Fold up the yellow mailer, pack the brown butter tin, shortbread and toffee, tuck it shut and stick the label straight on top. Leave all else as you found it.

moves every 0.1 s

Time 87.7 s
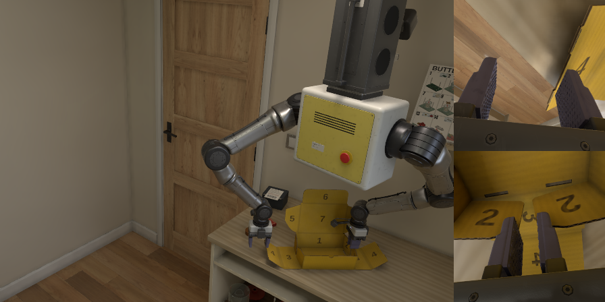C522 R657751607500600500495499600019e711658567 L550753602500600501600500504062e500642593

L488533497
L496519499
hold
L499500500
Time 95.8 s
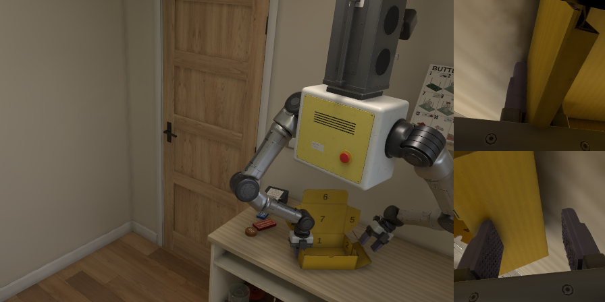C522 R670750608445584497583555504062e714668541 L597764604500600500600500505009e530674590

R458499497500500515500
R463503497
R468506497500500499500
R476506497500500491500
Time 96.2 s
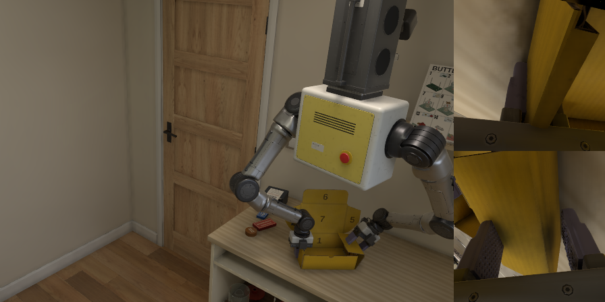C522 R655751607439579497579561504062e708673541 L597764604500600500600500505009e530674590

R482503497500500485500
R489502498501500482500
R492502499501500482500
R496503499501500481500
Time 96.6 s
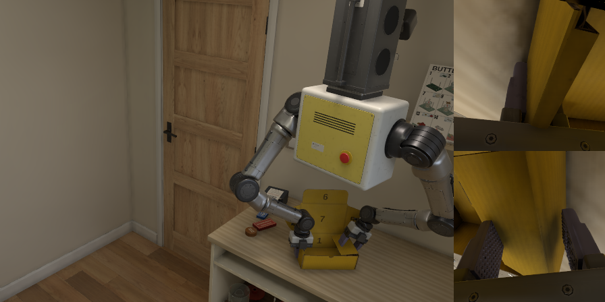C522 R650752607461592498592539504062e707673545 L597764604500600500600500505009e530674590

R498504499501500481500
R500505499501500482500
R501505499501500484500
R501503500501500490500
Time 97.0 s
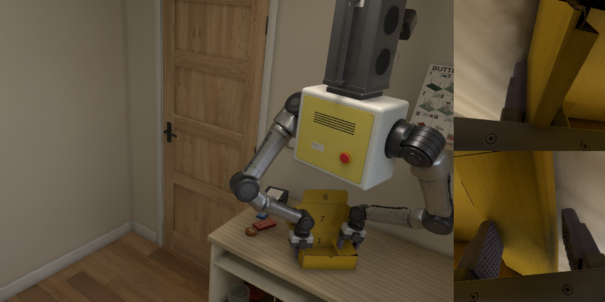C522 R650753607485599500599515504062e704674548 L597764604500600500600500505009e530674590

hold
hold
R506505500500500495460e499498506 L499507500500500500540
R510509500500500490460 L499503500500500500540
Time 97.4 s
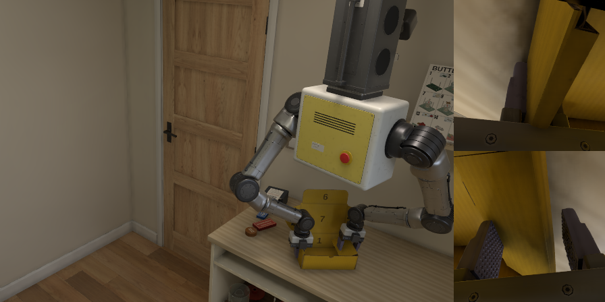C522 R651755607491600500599509505062e703674550 L597764604500600500600500505009e529674590

R512510500500500490460 L499502500500500500540
R511510500500500493500 L499501500500500500540
R510512500500500495460 L499500500500500500540
R505512500500500498465 L499498500500500500540
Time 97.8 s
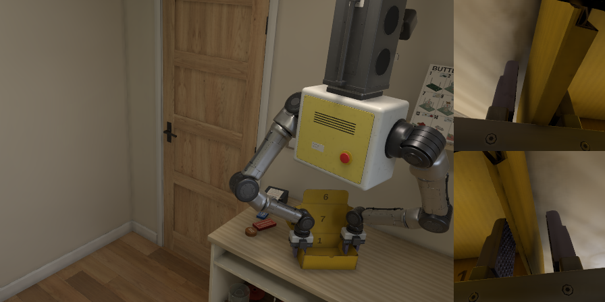C522 R654759607499600500600501505031e702674551 L597763604500600500600500505029e529674590

R503511500500500499500 L499490500500500500540
R504511500 L500480500500500500540
R500507499 L500468500500500500538
L499463500e487489497
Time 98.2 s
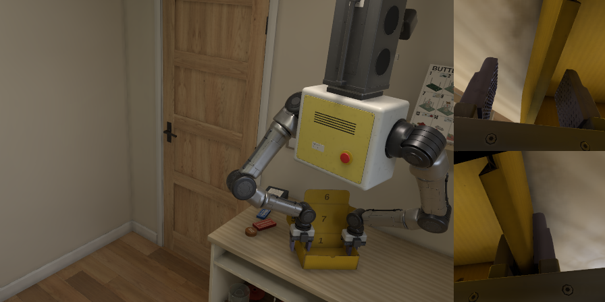C522 R656761607500600500600500505011e700674552 L597753604500600500600500505065e526671589

L499475499e491493499
L500491500
hold
hold
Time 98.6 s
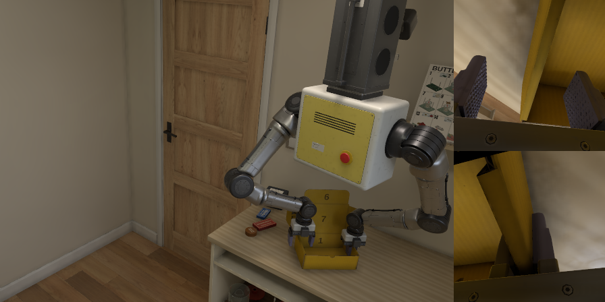C522 R656761607500600500600500504010e700674552 L597748604499600500600501505080e524669589

hold
R497503499
L500501500
hold
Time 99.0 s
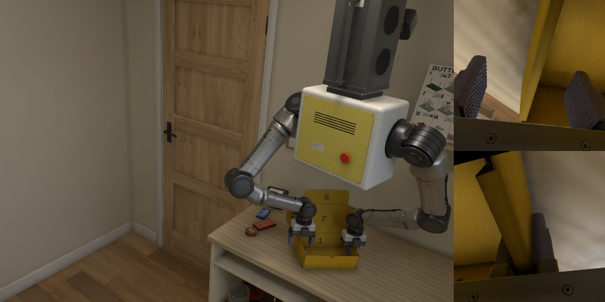C522 R656761607500600500600500504010e700674552 L597748604499600500600501505080e524669589

hold
hold
hold
R498505499 L485493496500502500500
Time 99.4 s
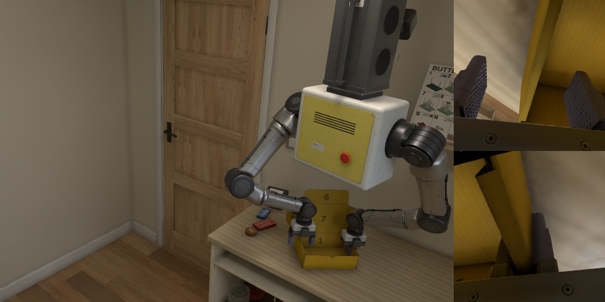C522 R656761607500600500600500504009e700675552 L597748604500600500600500504080e524669589

R498508499 L469486493500504500500
R498510499 L451484494500507500500
R498510498 L443486499500509500500e455458519
R497511498 L437493508500509500500e457457530
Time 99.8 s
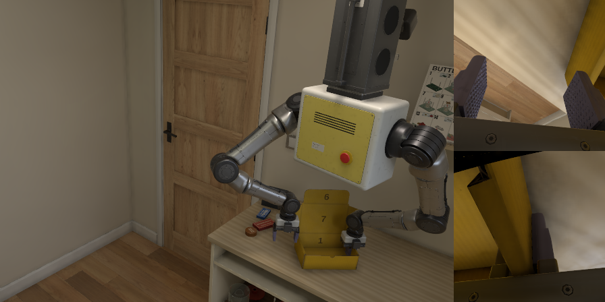C522 R656763607501600500600499505010e699675552 L576742602500600500600500493080e509656593

R497511498 L440501519500509500500e465461538
R497512498 L447508533500509500500e476471546
R497513498 L455512545500509500500e485479552
L463515552500509500500e492485556
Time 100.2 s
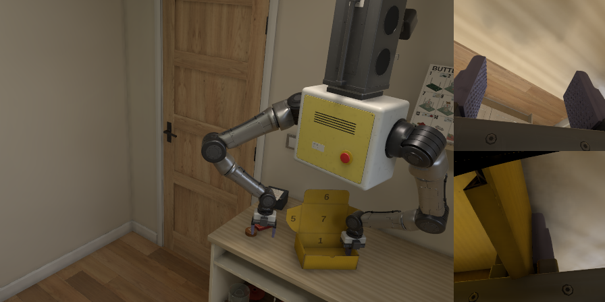C522 R656764607501600500600499504010e699675552 L555746618500600500598500480080e498642612

L467515553500508500500e498488555
L474512547500507500500
L479509536500506501500
L488505520
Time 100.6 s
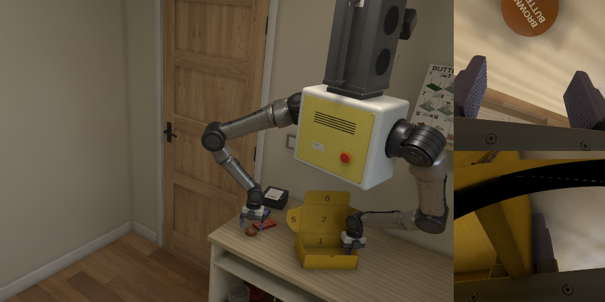C522 R656764607501600500600499504009e698675552 L546750635500600500596500471080e498638631

hold
hold
hold
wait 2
L498499499
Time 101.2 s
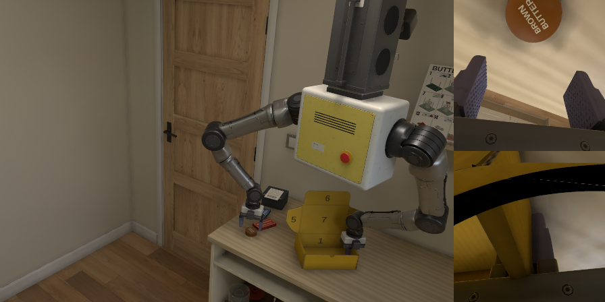C522 R656764607501600500600499504009e698675552 L545751637500600500596500471080e498638633

L497499499
hold
hold
hold
R499506499500500501540 L501511512500507500500
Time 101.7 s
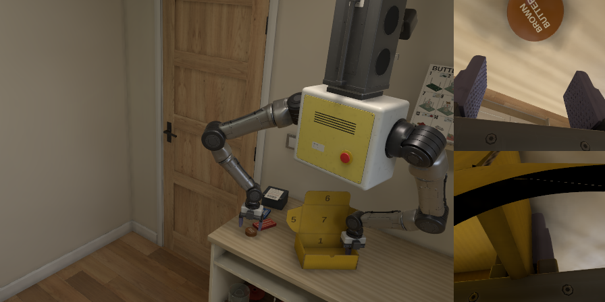C522 R656764607501600500600499504009e698675552 L545751636500600500596500471080e498637633

R500502500500500501540 L504524524500513500500
R501501500500500501540 L506531528500512500500
R501500500500500500540 L504532520500509500500
R500498500500500500540 L503524512
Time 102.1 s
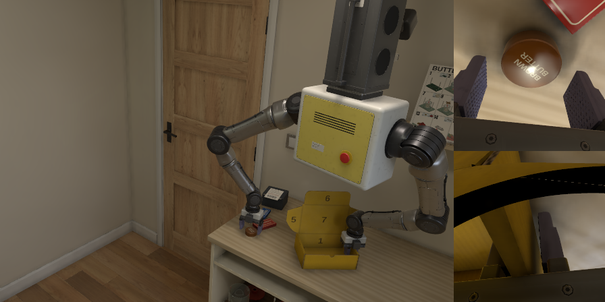C522 R656763607500600500600500505026e699675552 L546763646500600500590500456080e505646640

R500494500 L502513504
R501482500
R503469499500499500500
R507460500500497501500e526484499
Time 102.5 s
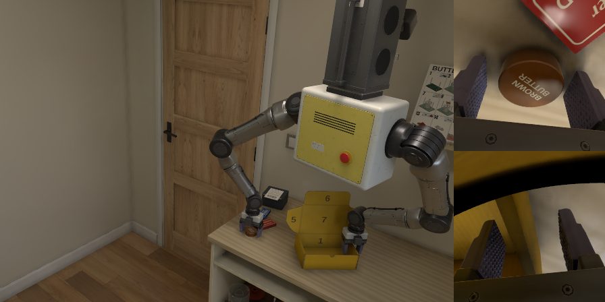C522 R656758607500600500600500505056e703673551 L547766647500600500589500455080e507649640

R509459501501493502500
R508471501504483504500
R505486500506474507500
R503494500506470508500
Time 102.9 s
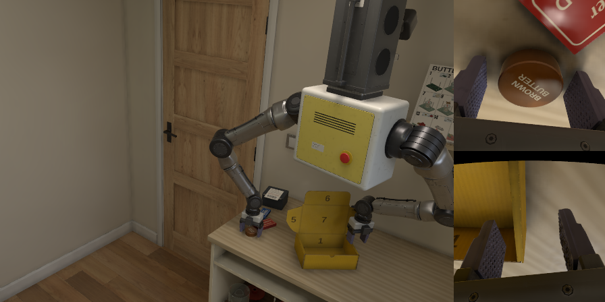C522 R659743607494600505596505528057e714666550 L547766647500600500589500455080e507649640

R503496501506470508500 L500501500
R503496500507470508500e516482504
R504495500507470508500
R504495501507470508500
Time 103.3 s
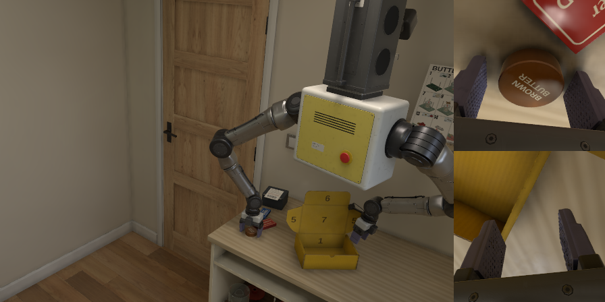C522 R661741607479597509573509568057e721658551 L547766647500600500589500455080e507649640

R504496501507470508500
R504496500507470508500
R504496501506470508500
R504496501506469508500
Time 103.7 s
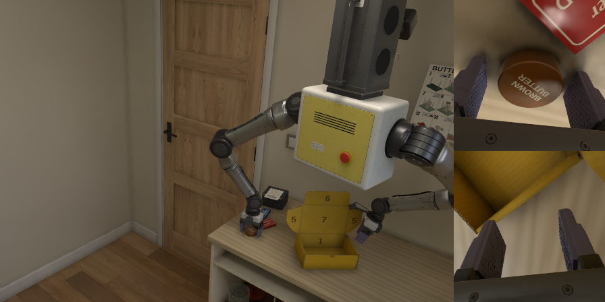C522 R663739608465593506536508593057e725652554 L547766647500600500589500455080e507649640

R504496501507470507500
R504496500506475506500
R503497500504480505500 L500500500
R502499501503488503500
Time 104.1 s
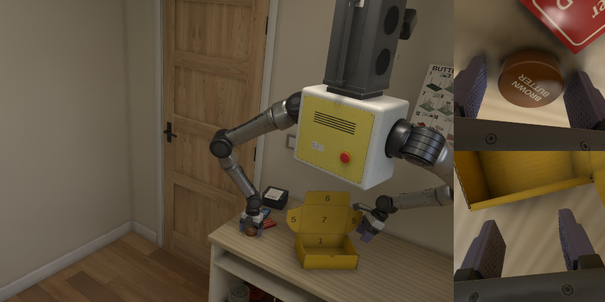C522 R664738608456590499502502600057e726648557 L547766647500600500589500455080e507649640

hold
hold
hold
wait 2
R499500500
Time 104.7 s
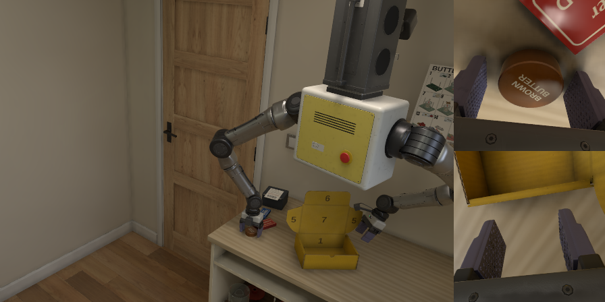C522 R664738608455589498495500600057e726649557 L547766647500600500589500455080e507649640

L501501501
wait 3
L500500500500500500473
hold
hold
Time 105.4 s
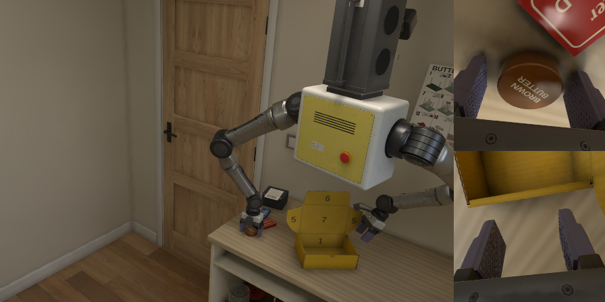C522 R664738608455589498495500600057e726649557 L547766647500600500589500455080e507649640

hold
hold
hold
hold
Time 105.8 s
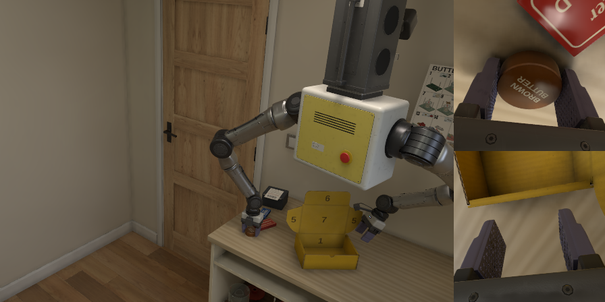C522 R664738608455589498495500600057e726649557 L547766647500600500589500455057e507649640

hold
hold
L500499500
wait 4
L500498500
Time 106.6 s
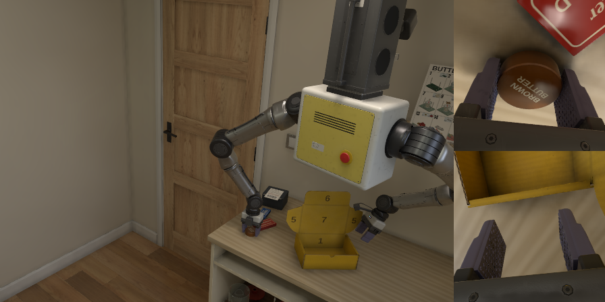C522 R664738608455589498495500600057e726649557 L547766647500600500589500455056e507649640

L500484500
L500467500
L500452497
L503445491e483458514
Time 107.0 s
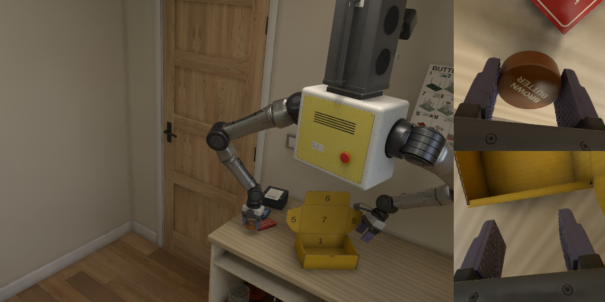C522 R664738608455589498495500600057e726649557 L547753647500600500589500455056e502639643

L511457472500495500500e485476493
L518476452500490500500e487500463
L522491438500488500500e491517443
L523497438500488500500
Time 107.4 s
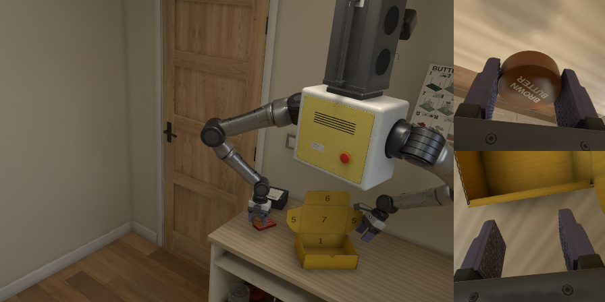C522 R664738608455589498495500600057e726649557 L553741629499600500594501465056e497636632

L527500441500487499500
L532500445500487499500
L544500458500487500500
L555500473500488500500e530539456
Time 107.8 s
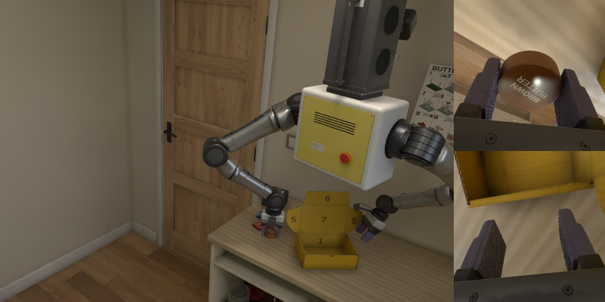C522 R664738608455589498495500600057e726649557 L567741607500600500599500484056e501647604

L563501483500488500500e538543465
L564501486499488500500
L564502487499490500500
L564503489500492499500
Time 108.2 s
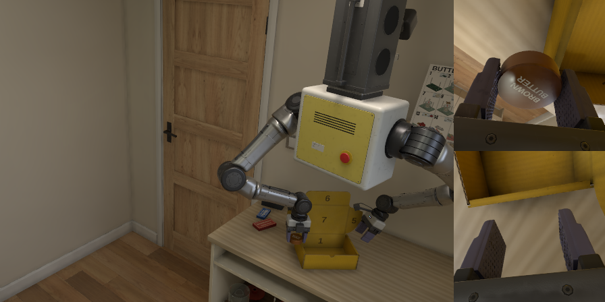C522 R664738608455589498495500600057e726649557 L594741600500600500600500501056e519665589

L565505492500495499500
L563506494500498500500e556532491
L554505496e549526497
L541504496
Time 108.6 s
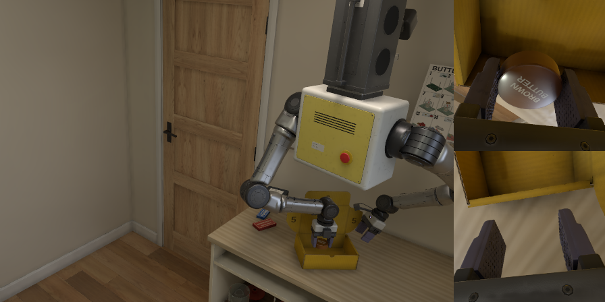C522 R664738608455589498495500600057e726649557 L620744596500600500600500505056e542679583

L522502498
hold
hold
hold
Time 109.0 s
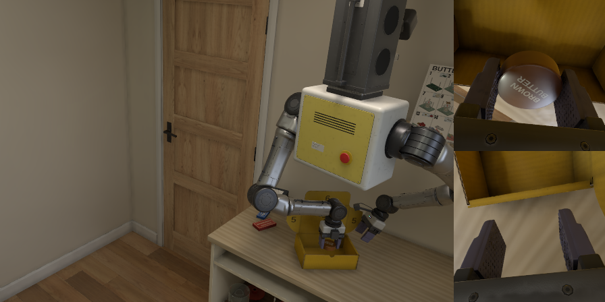C522 R664738608455589498495500600057e726649557 L626744596500600500600500505056e547681583

L501511500
L501522500
L501532500
L500537500
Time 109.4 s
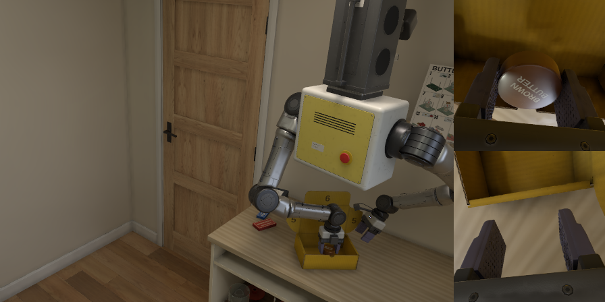C522 R664738608455589498495500600057e726649557 L626753596500600500600500505056e549682584

L499534500
L500527501
L500517501e505503506
L500509500e502502505
